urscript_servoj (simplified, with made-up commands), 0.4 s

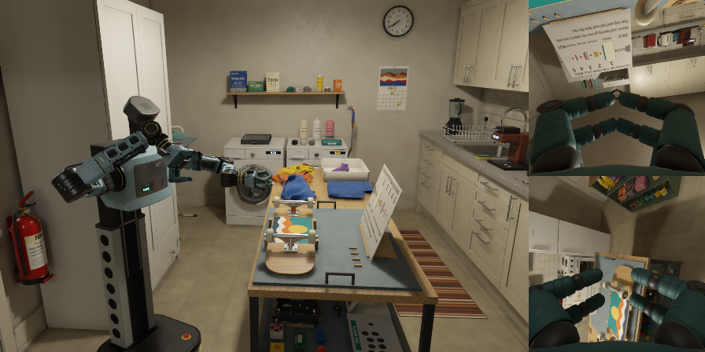R joints 111 59 -74 115 -109 87 32, 539 -228 393, 79 0 -61, -57 -36 -74, 30, tips 19 -23 109, 19 23 109, -19 23 109, -19 -23 109. L joints 43 66 -55 131 -18 -81 -14, 558 314 245, 93 38 0, -37 91 17, 3, tips 19 9 109, 19 -10 109, -19 -6 107, -19 6 107. Torso joints 688. Base. Camera 1336 -1227 738, -46 85 -26, 88 47 -1
right: servoj([1.9435, 1.0310, -1.2845, 2.0010, -1.8945, 1.5139, 0.5664])
right: rq_move(187)
right: set_thumb([0.019, -0.023, 0.109])
right: set_index([0.019, 0.023, 0.109])
right: set_middle([-0.019, 0.023, 0.109])
right: set_ring([-0.019, -0.023, 0.109])
left: servoj([0.7529, 1.1534, -0.9625, 2.2921, -0.3189, -1.4146, -0.2516])
left: rq_move(248)
left: set_thumb([0.019, 0.009, 0.109])
left: set_index([0.019, -0.010, 0.109])
left: set_middle([-0.019, -0.006, 0.107])
left: set_ring([-0.019, 0.006, 0.107])
set_torso([0.688])
set_base([0.000, 0.000, 0.0000])

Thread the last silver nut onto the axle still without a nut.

right: servoj([1.9405, 1.0299, -1.2862, 1.9953, -1.8960, 1.5096, 0.5634])
right: rq_move(186)
right: set_thumb([0.019, -0.023, 0.108])
right: set_middle([-0.019, 0.023, 0.110])
left: servoj([0.7549, 1.1476, -0.9638, 2.2852, -0.3188, -1.4128, -0.2548])
left: rq_move(255)
left: set_thumb([0.019, 0.005, 0.106])
left: set_index([0.019, -0.001, 0.103])
left: set_middle([-0.019, -0.001, 0.104])
left: set_ring([-0.019, 0.001, 0.104])
set_base([-0.079, 0.039, -0.0010])
